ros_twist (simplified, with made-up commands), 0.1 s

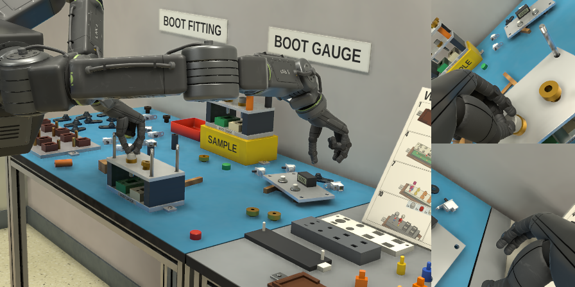R 681 -301 122, 0 0 -100, 98 -19 0, 42, tips 13 12 104, 20 66 106, 5 67 106, -8 34 55, -18 33 50. L 367 -12 106, 2 -2 -100, -100 -2 -2, 0, tips 12 -33 103, 20 -47 106, 5 -41 102, -8 -34 49, -18 -34 44. Base. Camera -338 -1383 549, 54 80 -27, 83 -55 4

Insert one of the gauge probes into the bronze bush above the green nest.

right_twist: {linear: {x: 0.006, y: 0.002, z: -0.005}, angular: {x: 0.00, y: 0.00, z: 0.00}}
right_gripper: {position: 0.042}
right_thumb: {thumb_x: 0.000, thumb_y: 0.000, thumb_z: 0.000}
right_index: {index_x: 0.000, index_y: 0.000, index_z: 0.000}
right_middle: {middle_x: 0.000, middle_y: 0.000, middle_z: 0.000}
right_ring: {ring_x: 0.000, ring_y: 0.000, ring_z: 0.000}
right_little: {little_x: 0.000, little_y: 0.000, little_z: 0.000}
left_twist: {linear: {x: 0.008, y: 0.003, z: 0.070}, angular: {x: 0.00, y: 0.00, z: 0.00}}
left_gripper: {position: 0.010}
left_thumb: {thumb_x: -0.005, thumb_y: 0.050, thumb_z: 0.006}
left_index: {index_x: 0.005, index_y: -0.052, index_z: 0.005}
left_middle: {middle_x: 0.000, middle_y: -0.050, middle_z: 0.006}
left_ring: {ring_x: 0.000, ring_y: 0.001, ring_z: 0.025}
left_little: {little_x: -0.001, little_y: 0.006, little_z: 0.017}
cmd_vel: {linear: {x: 0.000, y: 0.000}, angular: {z: 0.00}}
